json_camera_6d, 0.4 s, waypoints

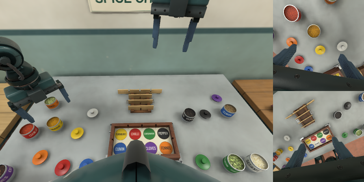R 91 -125 334, 0 70 72, 97 19 -18, 69. L -301 60 431, 0 70 72, 71 -51 49, 110. Base. Head 0 46. Camera 500, 0 -70 -72
{"right": {"position": [0.091, -0.125, 0.334], "rotation": [0.261, -0.692, 0.673, 0.965, 0.186, -0.183], "gripper": 0.069}, "left": {"position": [-0.301, 0.060, 0.431], "rotation": [-0.705, -0.509, 0.495, 0.709, -0.507, 0.489], "gripper": 0.110}, "base": [0.000, 0.000, 0.000], "head": [-0.001, 0.801]}

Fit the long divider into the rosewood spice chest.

{"right": {"position": [0.072, -0.098, 0.433], "rotation": [0.646, -0.548, 0.532, 0.763, 0.460, -0.454], "gripper": 0.022}, "left": {"position": [-0.301, 0.060, 0.431], "rotation": [-0.705, -0.508, 0.495, 0.709, -0.507, 0.489], "gripper": 0.110}, "base": [0.000, 0.000, 0.000], "head": [-0.001, 0.801]}
